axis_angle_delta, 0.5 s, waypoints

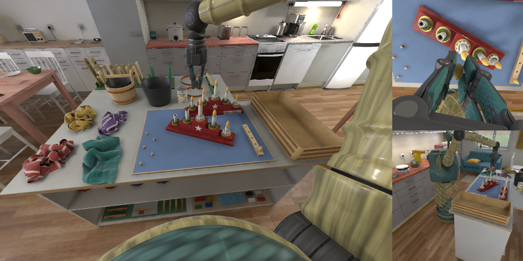R 698 -241 317, 0 0 -100, -47 -88 0, 14. Base. Head -20 43. Camera 128 -29 593, 69 -25 -68, -34 -94 0

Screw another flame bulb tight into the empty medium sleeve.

position: 3.6 4.0 -5.0; rotation: 0.01 0.00 1.00 26.6; gripper: 1.0
base: 0.0 0.0 0.0
